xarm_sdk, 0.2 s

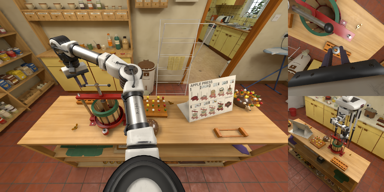R 731 375 307, 0 0 -100, -67 74 0, 23. Base. Head 0 44. Camera 252 0 667, 72 0 -69, 0 -100 0
arm.set_servo_cartesian([730.7, 374.6, 307.2, -180.0, 0.1, -137.8])
arm.set_gripper_position(180)
base.move(0.0, 0.0, 0.0)
head.move(0.0, 44.0)

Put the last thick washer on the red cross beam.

arm.set_servo_cartesian([700.7, 397.6, 322.2, -180.0, 0.1, -131.8])
arm.set_gripper_position(2)
